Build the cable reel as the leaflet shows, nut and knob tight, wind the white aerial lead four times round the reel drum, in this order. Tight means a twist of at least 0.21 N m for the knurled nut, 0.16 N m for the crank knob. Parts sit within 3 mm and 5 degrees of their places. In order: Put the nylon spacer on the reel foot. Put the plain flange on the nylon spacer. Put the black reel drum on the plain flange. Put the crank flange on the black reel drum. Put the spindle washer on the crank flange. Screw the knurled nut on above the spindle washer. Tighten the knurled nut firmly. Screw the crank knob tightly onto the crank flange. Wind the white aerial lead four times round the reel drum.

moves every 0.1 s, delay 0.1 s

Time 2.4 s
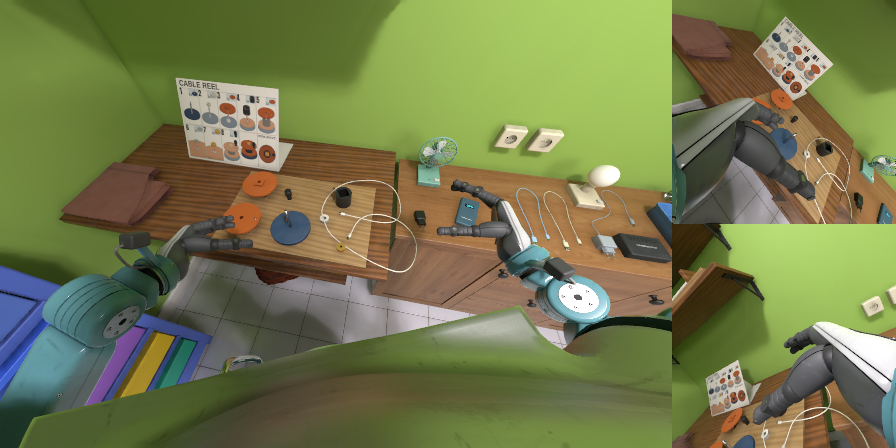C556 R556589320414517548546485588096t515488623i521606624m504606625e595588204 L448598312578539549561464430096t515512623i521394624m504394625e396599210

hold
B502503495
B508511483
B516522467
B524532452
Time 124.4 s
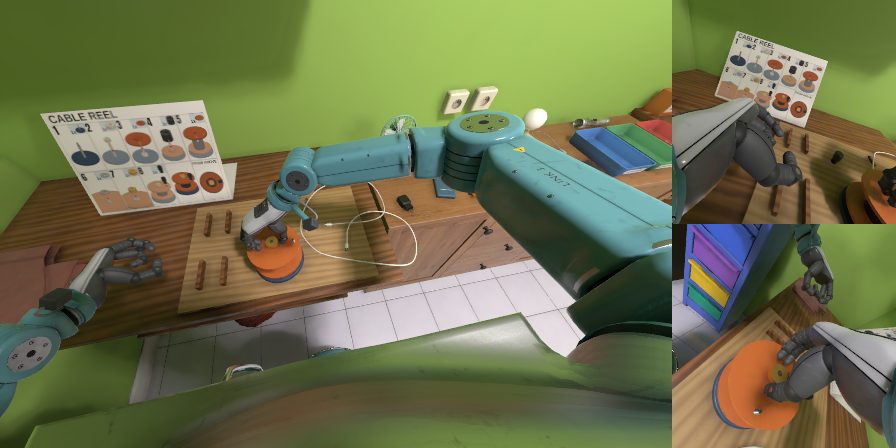C556 R458620318500600500402500480043t515518625i523576625m506576626e550554317 L403611306563554555565500424018t517476606i517430608m506456574e386581188

R500500501
hold
hold
Rt500505500i500496500m500495500
R500500500499501500500t500506500
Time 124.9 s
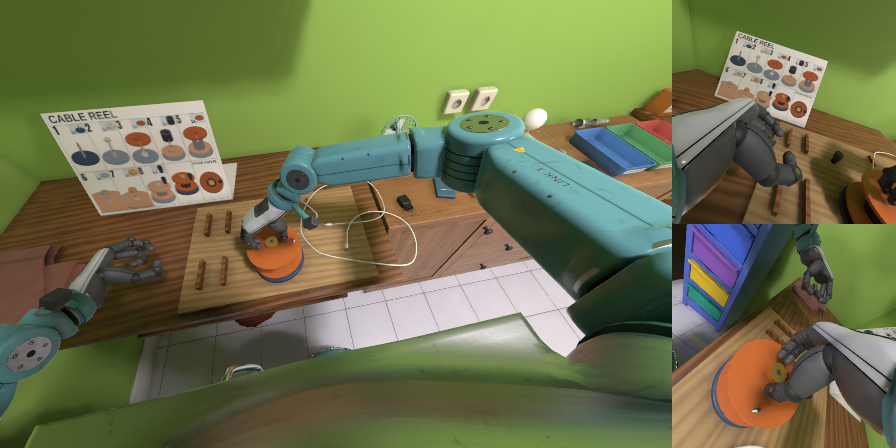C556 R458620319500600500402500480043t515518625i523576625m506576626e550554317 L403611306563554555565500424018t517476606i517430608m506456574e386581188

Rt500506500i500495500m500494500
R500501500t500506500i500495500m500494500
R500501500500501500500t500500499i500496500m500494500
Ri500495500m500494499
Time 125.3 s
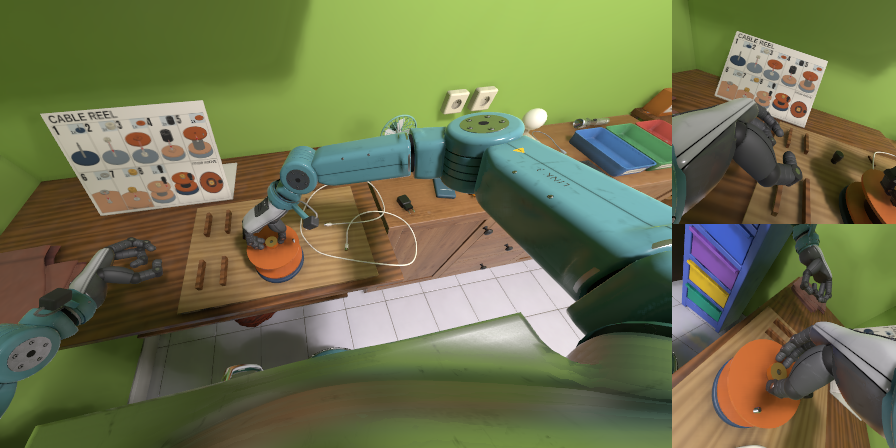C556 R458620319500600500402500481030t515524625i523569625m506568626e550554317 L403611306563554555565500424018t517476606i517430608m506456574e386581188

Ri500495500m500494499
Ri500495500m500495500
R500500500500501500500i500495500m500501500
R500500500500502500500i500495500m500501500
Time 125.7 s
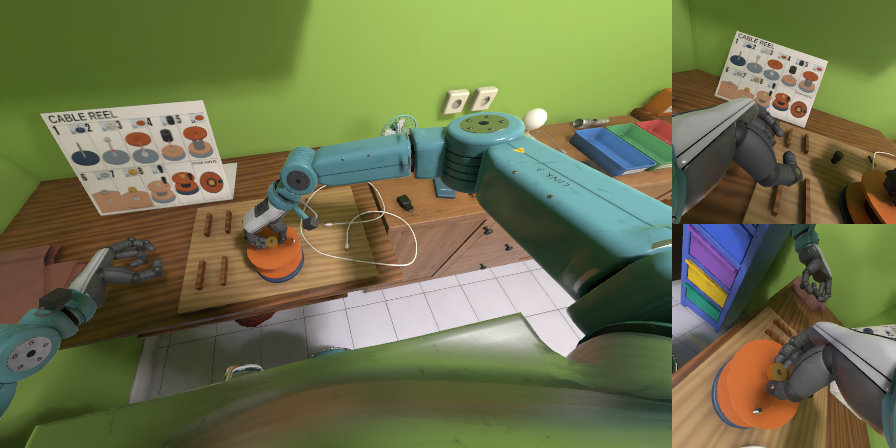C556 R458620319500600500402500482026t515522624i523563625m506562626e550554317 L403611306563554555565500424018t517476606i517430608m506456574e386581188

R501500501500507500500i500495500
R501500501500513500500t500510498i500496498m500494498
R501500501500518500500t501517497i499493497m500491497
R501500501500521500500t502519495i498492496m499490496
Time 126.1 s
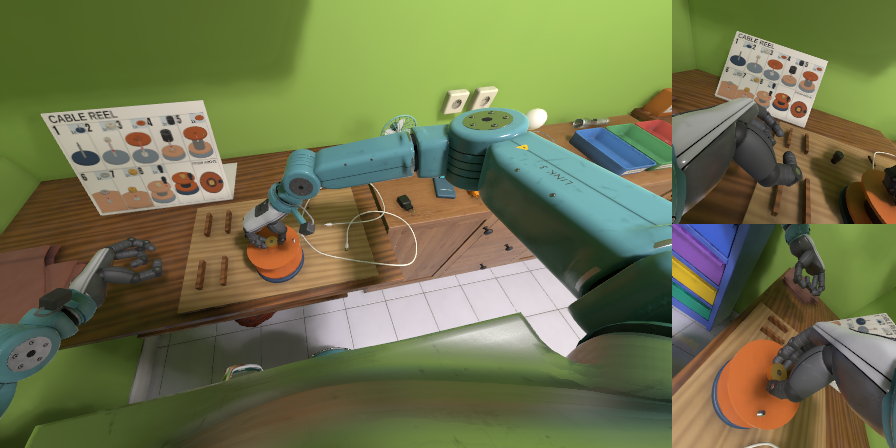C556 R458620319500600499400500495023t515524624i524561625m507562625e551553318 L403611306563554555565500424018t517476606i517430608m506456574e386581188

R500500501500522500500t502520494i498490496m499489495
R500500501500523500500t502518495i498490497m499489496
R500500501500524500500e499506499
R500500501500524500500
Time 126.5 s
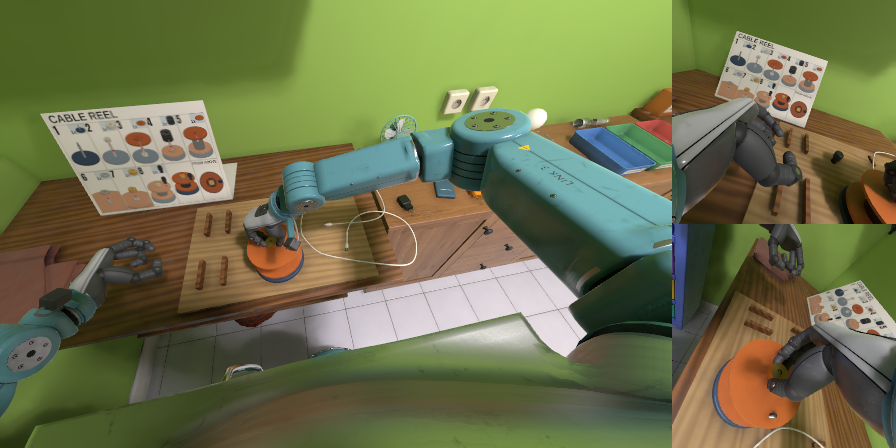C556 R458620319500600499404500528021t515526624i524561625m506562625e552553318 L403611306563554555565500424018t517476606i517430608m506456574e386581188

R500500501500523500500
R500500501500523500500
R501500501501523500500
R501500501500523500500t502520494m499489495
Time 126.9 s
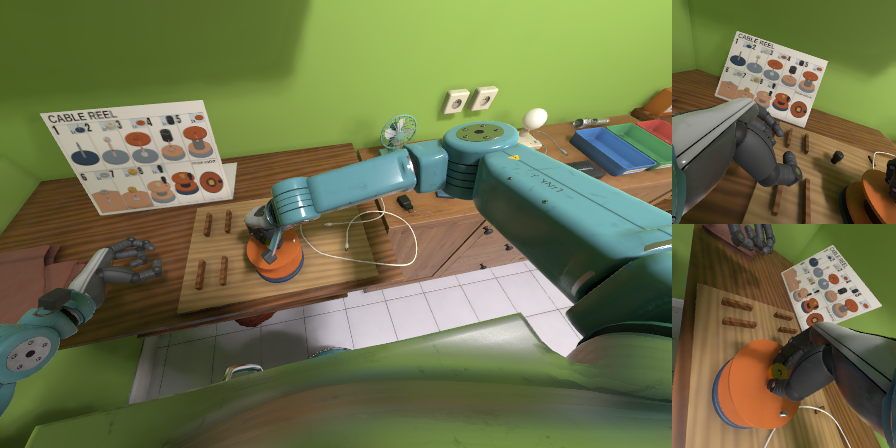C556 R458620319500600500419500558021t515525624i524561625m506562625e550557316 L403611306563554555565500424018t517476606i517430608m506456574e386581188

R501500501500523500500t503522493i498489496m499487494
R501500501500523500500t504525492i498488495m499486493e485506496
R500500501500524500500t506526491i497487495m500486493
R501500501500524500500t507526491
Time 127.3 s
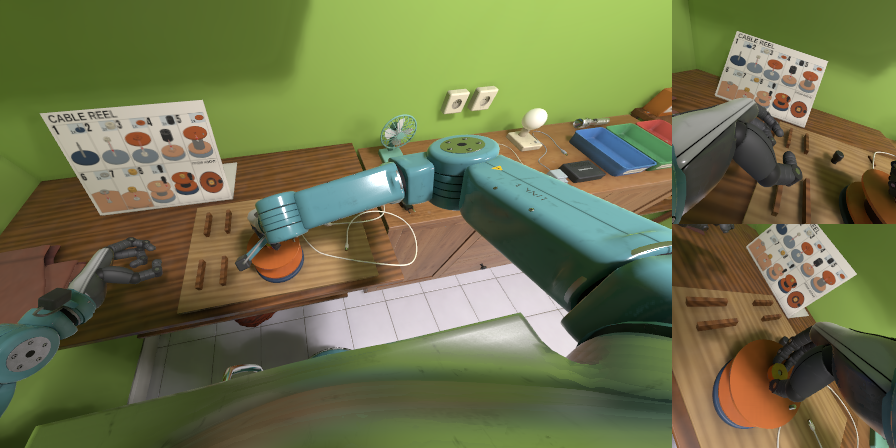C556 R459620319499600500442500582020t512526623i525560625m505561625e546561315 L403611306563554555565500424018t517476606i517430608m506456574e386581188

R501499501500523500500
R501500501500522499500
R501500500500520499500t510526491
R501499500501517499500
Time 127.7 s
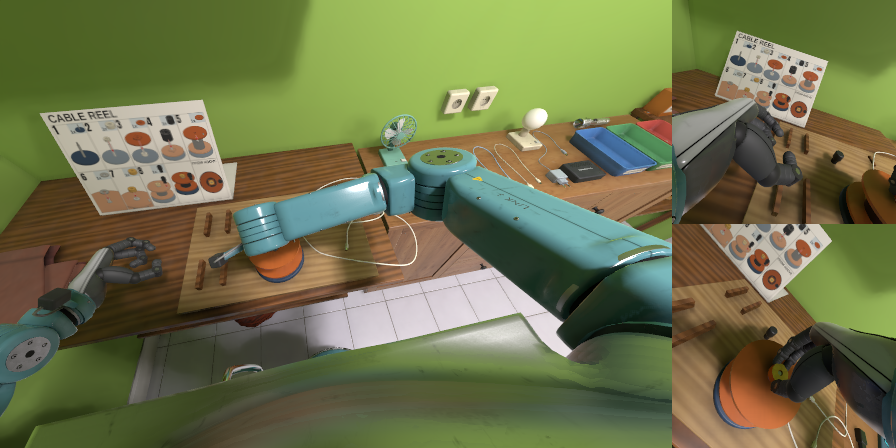C556 R459620319500600500471500596019t509527623i525560625m506562625e539565312 L403611306563554555565500424018t517476606i517430608m506456574e386581188

R501499500501510500500
R501500500500504500500t513526491m499485493
Re499496501
R500500500500500500500t515526491e500500500
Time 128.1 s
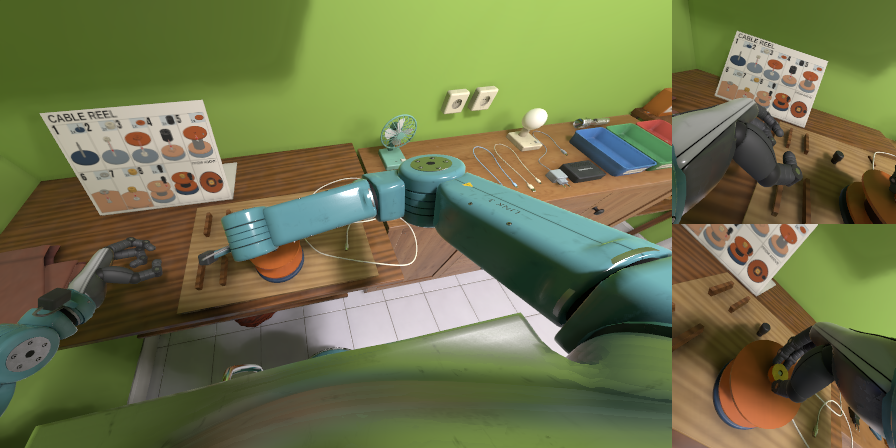C556 R459620319500600500483500599019t509527623i525560625m506562625e535566310 L403611306563554555565500424018t517476606i517430608m506456574e386581188

hold
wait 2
Rt514527490i497486494
R499500499500501500500
R499500499500505500500
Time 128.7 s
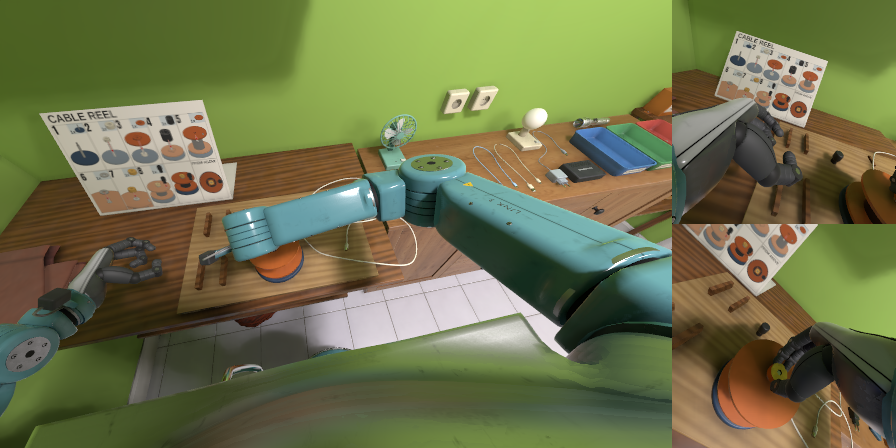C556 R459620319500600501483499598019t511526623i524560625m506560624e535566310 L403611306563554555565500424018t517476606i517430608m506456574e386581188

R499500499500509500500t515527490
R499500499500511500500
R499500499500510500500
R498500499500507500500
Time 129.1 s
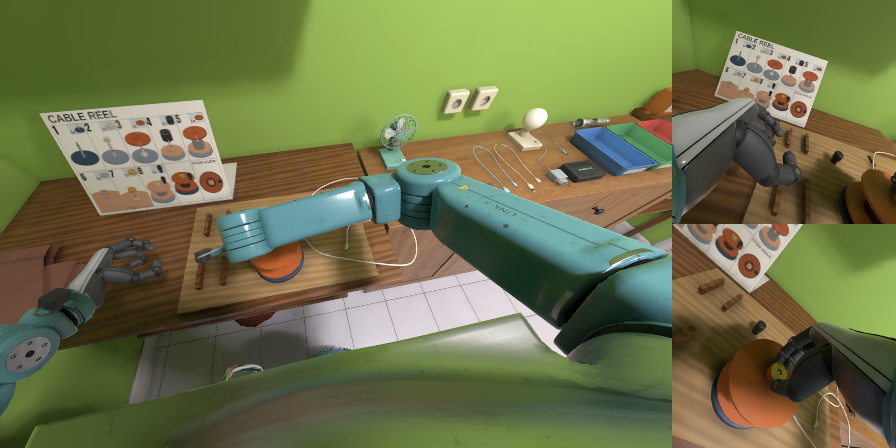C556 R459620319500600501492499600019t511527623i524561625m506560624e533567309 L403611306563554555565500424018t517476606i517430608m506456574e386581188

Rt517527490
hold
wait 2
Lt501503505i500496506m499500505
Rt518528489 Lt501513514i501484515m499496523
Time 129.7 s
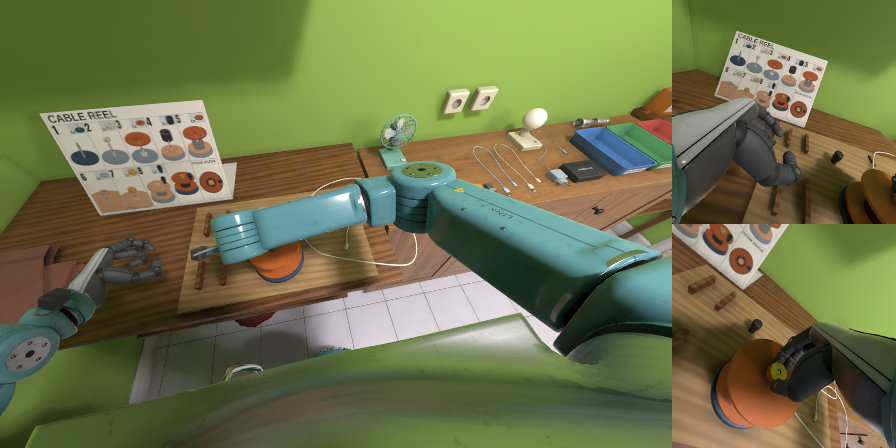C556 R459620319500600501498499600019t511527623i524561625m506560624e531568308 L403611306563554555565500424018t517476606i517430608m506456574e386581188

Lt501523518i502472516m499472544
Lt499530511i505474509m500449543
Lt500523503i506482501m501443525
Lt498512499i505492499m502468507
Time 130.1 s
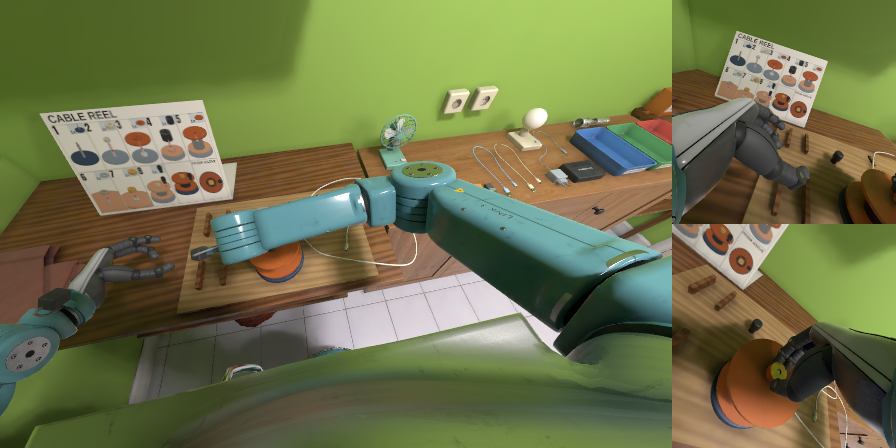C556 R459620319500600501498499600019t512527623i524561625m506560624e531568308 L403611306563554555565500424067t518499625i519402625m504432619e386581188

Lt498506499m501483500
hold
hold
R500500500500500500500
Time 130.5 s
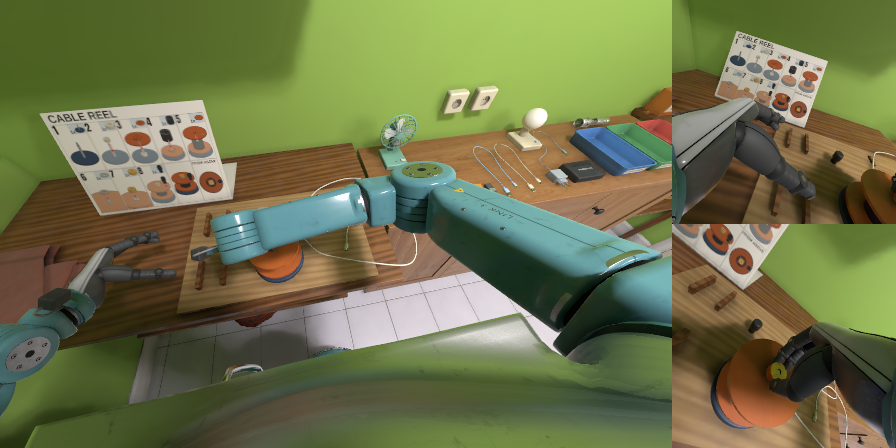C556 R459620319500600501498499600019t512527623i524561625m506560624e531568308 L403611306563554555565500424096t516512623i524394624m506395626e386581188

hold
R499500500
Ri496484494
R500500500500500500500
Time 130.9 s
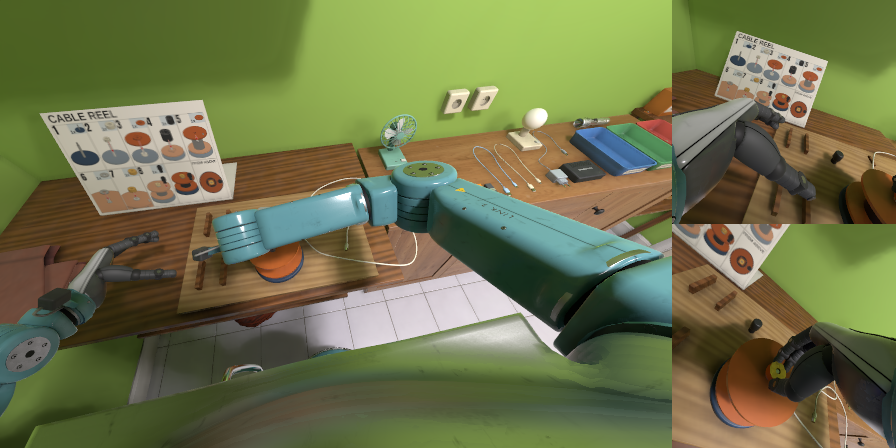C556 R459620319500600501497499600019t514527623i524561625m506560624e532568308 L403611306563554555565500424096t515512623i524394624m506394626e386581188

hold
hold
Rt515528489m499489495
R500500500500500500500
hold
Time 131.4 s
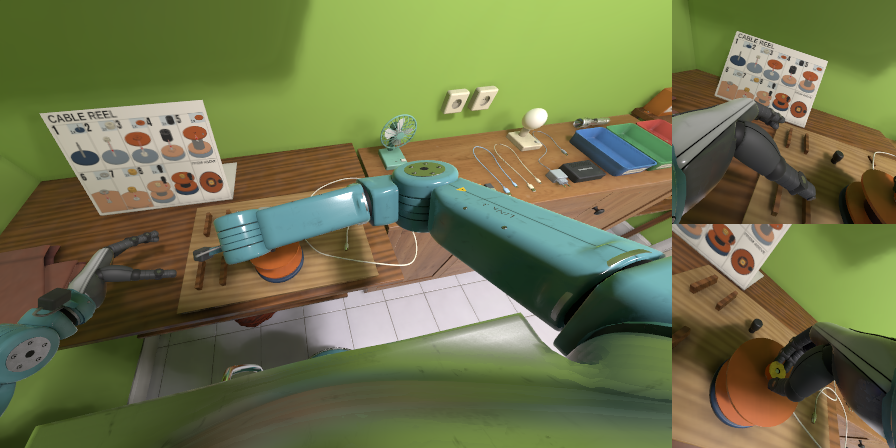C556 R460620319500600501496499600019t515526624i523562625m506559624e532568309 L403611306563554555565500424096t515512623i524394624m506394626e386581188

hold
hold
Rm501491496
R498500500500502500500t507515496i499491497m500496498 L502501503500502502500t500490502i500505501m500505500
R496500499500503501500t499500500i500499500m499500500 L507503509499506506500t500484502i500511501m500511500
